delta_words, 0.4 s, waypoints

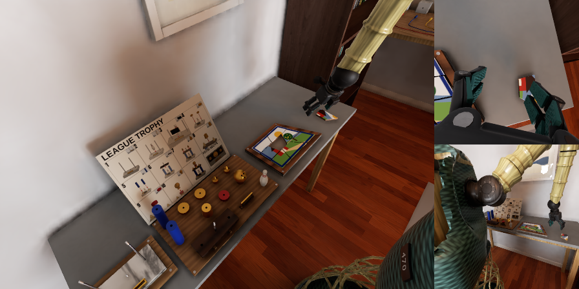R 395 676 806, -10 92 38, 95 -3 32, 86. Camera 755, -6 74 67, 100 8 0

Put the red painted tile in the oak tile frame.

R right 60 down 24 away 48 tipnear 3 ccw 17 tipleft 1
